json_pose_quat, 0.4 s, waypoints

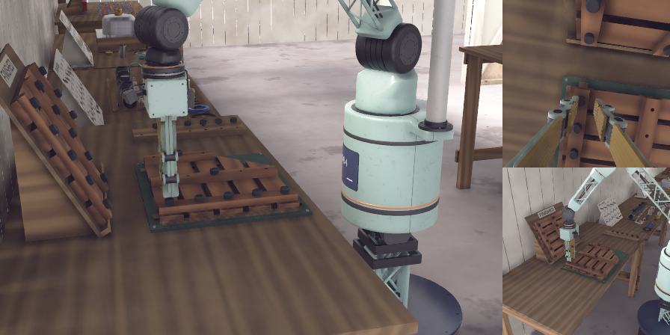R 709 378 86, 0 0 -100, 0 -100 0, 35. Base. Camera 857 1799 613, -22 -92 -33, -97 23 -1
{"arm": {"position": [0.709, 0.378, 0.086], "rotation": [0.001, -1.000, 0.000, -0.002], "gripper": 0.035}, "base": [0.000, 0.000, 0.000]}

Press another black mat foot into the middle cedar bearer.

{"arm": {"position": [0.677, 0.221, 0.094], "rotation": [0.001, -1.000, 0.000, -0.001]}}
